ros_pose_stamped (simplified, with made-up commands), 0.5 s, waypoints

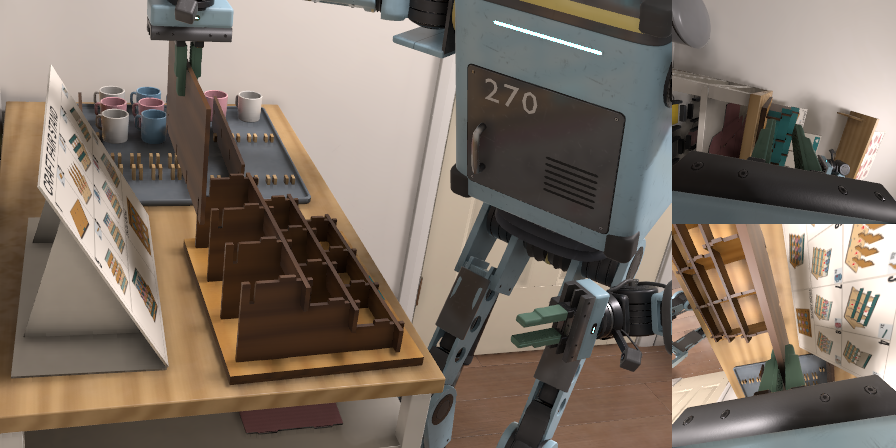R 485 -370 287, -1 -1 -100, 83 -56 0, 6. L 308 139 51, 90 -43 1, -1 1 100, 24. Base. Camera 1331 519 724, -72 -51 -46, -62 77 12
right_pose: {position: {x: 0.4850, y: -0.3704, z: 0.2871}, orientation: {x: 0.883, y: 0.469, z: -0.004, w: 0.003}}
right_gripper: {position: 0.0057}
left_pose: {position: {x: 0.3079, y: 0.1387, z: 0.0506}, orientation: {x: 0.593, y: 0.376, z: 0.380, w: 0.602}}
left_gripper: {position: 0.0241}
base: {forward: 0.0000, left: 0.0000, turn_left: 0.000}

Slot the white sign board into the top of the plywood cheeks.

right_pose: {position: {x: 0.5309, y: -0.2297, z: 0.2753}, orientation: {x: 0.878, y: 0.478, z: -0.004, w: 0.002}}
right_gripper: {position: 0.0000}
left_pose: {position: {x: 0.3080, y: 0.1389, z: 0.0506}, orientation: {x: 0.593, y: 0.376, z: 0.380, w: 0.602}}
